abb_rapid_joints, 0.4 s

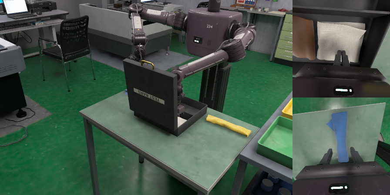R joints 111 60 -128 116 -67 1 54, 408 -279 105, 0 0 -100, -100 1 0, 59. L joints 89 16 -119 74 -60 4 150, 543 93 23, 5 0 -100, 1 100 0, 3. Torso joints 712. Base. Camera 1467 732 797, -65 -58 -48, -67 74 1
T_ROB_R: MoveAbsJ [110.8,59.6,-128.2,116.3,-67.4,0.5,54.0], vmax, fine, tool0;
T_ROB_R: g_MoveTo 58.7;
T_ROB_L: MoveAbsJ [89.3,16.2,-118.5,74.3,-60.4,4.1,149.7], vmax, fine, tool0;
T_ROB_L: g_MoveTo 3.3;
Set_torso [711.5];
Set_base [0.0,0.0,0.0];

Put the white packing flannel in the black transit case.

T_ROB_R: MoveAbsJ [110.8,59.7,-128.2,116.4,-67.4,0.5,54.0], vmax, fine, tool0;
T_ROB_L: MoveAbsJ [91.2,17.5,-117.2,77.1,-62.3,4.2,150.5], vmax, fine, tool0;
T_ROB_L: g_MoveTo 6.1;
Set_base [-0.1,0.0,0.0];
